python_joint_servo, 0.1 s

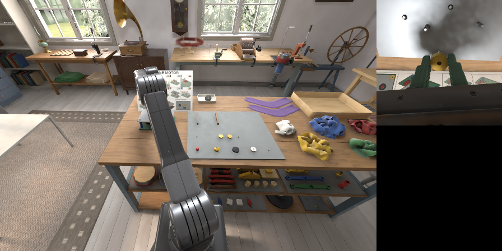R joints -25 67 29 0 84 -163, 751 252 111, 0 -1 -100, -14 99 -1, 27. Torso joints 430. Base. Head 3 41. Camera -83 6 679, 75 3 -66, 5 -100 0
arm.servo_j([-0.440, 1.172, 0.501, -0.005, 1.467, -2.845])
arm.gripper.move(0.027)
torso.move(0.430)
base.move(0.000, 0.000, 0.000)
head.move(0.045, 0.720)

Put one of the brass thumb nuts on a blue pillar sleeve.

arm.servo_j([-0.440, 1.180, 0.515, -0.006, 1.444, -2.845])
arm.gripper.move(0.000)
head.move(0.043, 0.721)
